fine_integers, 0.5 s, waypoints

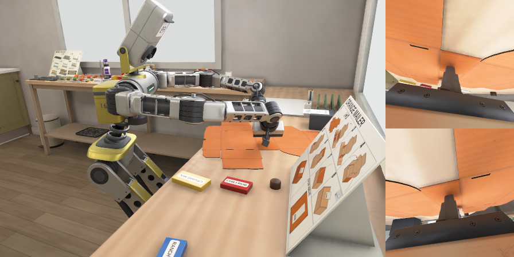R 597 -82 24, 1 62 -78, -100 -1 -1, 0. L 591 68 24, 1 -62 -78, 100 1 0, 0. Base. Camera 443 -1181 466, -12 94 -33, 99 12 -4
59662,-8197,2361,-18418,18174,6296,0,59132,6755,2410,18221,18430,-6342,0,0,0,0

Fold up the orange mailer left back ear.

60014,-11177,5361,-19276,18812,5574,50,59385,6591,1815,18265,18489,-6299,0,1,-6,-6
